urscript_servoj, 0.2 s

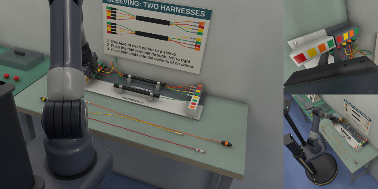R joints -33 43 92 -37 21 148, 543 252 43, 49 6 -87, 86 10 50, 19. Torso joints 456. Base. Camera -381 -430 691, 76 34 -55, 44 -89 6
servoj([-0.5688, 0.7541, 1.6089, -0.6376, 0.3693, 2.5801])
rq_move(212)
set_torso([0.456])
set_base([0.000, 0.000, 0.0000])

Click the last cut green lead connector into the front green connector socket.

servoj([-0.5608, 0.7515, 1.6136, -0.6333, 0.3611, 2.5712])
